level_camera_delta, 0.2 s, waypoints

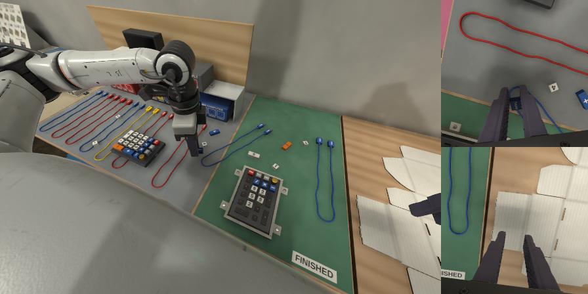R 443 331 80, 1 100 0, 91 0 -40, 30. L -82 376 284, -1 100 0, -4 0 100, 18. Base. Head 25 52. Camera 458, 0 79 62, 100 0 0

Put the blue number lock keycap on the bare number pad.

R500501500500502501500 L608509450500514499483 B500500500 E497499
